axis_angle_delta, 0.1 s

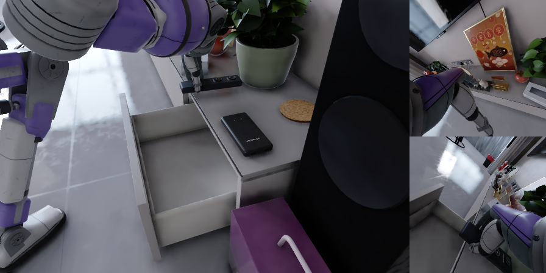R 437 -362 296, 7 -6 -100, 71 71 0, 38, tips 16 22 124, 20 75 125, 4 75 125, -13 74 122. L 579 -52 619, 0 0 -100, -100 0 0, 96, tips 15 12 123, 21 -106 124, 4 -106 125, -13 -107 122. Camera -131 -686 628, 69 37 -62, 45 -89 -3

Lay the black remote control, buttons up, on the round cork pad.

right position: -0.1 0.1 0.8; gripper: 2.3; thumb: -0.1 2.1 -0.6; index: 0.0 -1.3 -0.2; middle: 0.1 -0.5 -0.1; ring: 0.1 -0.4 -0.1
left position: 0.0 0.0 0.0
